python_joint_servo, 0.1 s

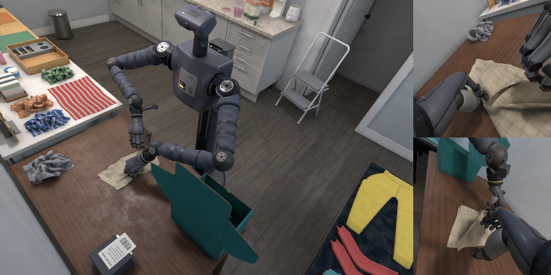R joints 55 51 -90 128 27 -40 44, 393 -38 63, 8 21 -97, 60 77 22, 60, tips 15 9 125, 21 84 125, 4 84 125, -13 84 121, -28 86 109. L joints 62 41 -88 106 42 -49 51, 509 68 26, -6 -10 -99, -88 48 1, 0, tips 6 -51 119, 21 -43 123, 4 -65 123, -13 -51 122, -28 -53 110. Torso joints 704. Base. Camera 868 768 1057, -55 -44 -71, -70 71 11
right.servo_j([0.966, 0.883, -1.569, 2.242, 0.468, -0.697, 0.772])
right.gripper.move(0.060)
right.move_thumb(0.015, 0.009, 0.125)
right.move_index(0.021, 0.084, 0.125)
right.move_middle(0.004, 0.084, 0.125)
right.move_ring(-0.013, 0.084, 0.121)
right.move_little(-0.028, 0.086, 0.109)
left.servo_j([1.074, 0.709, -1.535, 1.847, 0.727, -0.853, 0.888])
left.gripper.move(0.000)
left.move_thumb(0.006, -0.051, 0.119)
left.move_index(0.021, -0.043, 0.123)
left.move_middle(0.004, -0.065, 0.123)
left.move_ring(-0.013, -0.051, 0.122)
left.move_little(-0.028, -0.053, 0.110)
torso.move(0.704)
base.move(0.000, 0.000, 0.000)

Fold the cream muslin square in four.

right.servo_j([1.037, 0.860, -1.544, 2.194, 0.590, -0.780, 0.792])
right.move_ring(-0.013, 0.085, 0.122)
left.move_thumb(0.020, -0.078, 0.102)
left.move_index(0.017, -0.025, 0.112)
left.move_middle(0.004, -0.058, 0.121)
left.move_ring(-0.012, -0.051, 0.122)
left.move_little(-0.028, -0.054, 0.110)
